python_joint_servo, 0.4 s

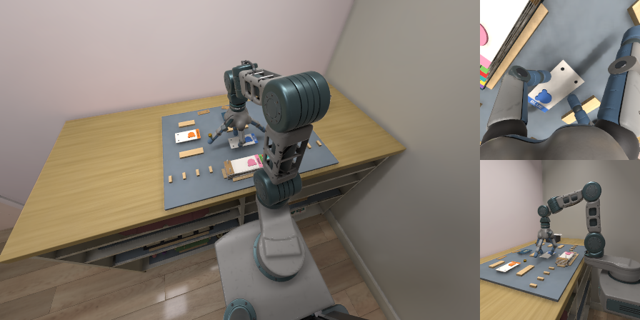R joints 13 -20 -2 117 -1 65 7, 520 0 1004, 0 0 -100, 100 0 0, 51, tips 0 -35 157, 124 0 138, 0 35 158, -124 0 138. Torso joints 581. Base. Head -17 53. Camera 11 142 1544, 57 -17 -80, -29 -96 0
arm.servo_j([0.228, -0.347, -0.035, 2.047, -0.010, 1.134, 0.129])
arm.gripper.move(0.051)
arm.move_thumb(0.000, -0.035, 0.157)
arm.move_index(0.124, 0.000, 0.138)
arm.move_middle(0.000, 0.035, 0.158)
arm.move_ring(-0.124, 0.000, 0.138)
torso.move(0.581)
base.move(0.000, 0.000, 0.000)
head.move(-0.290, 0.927)

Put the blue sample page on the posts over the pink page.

arm.servo_j([0.229, -0.348, -0.027, 2.066, -0.009, 1.105, 0.129])
arm.move_thumb(0.000, -0.036, 0.157)
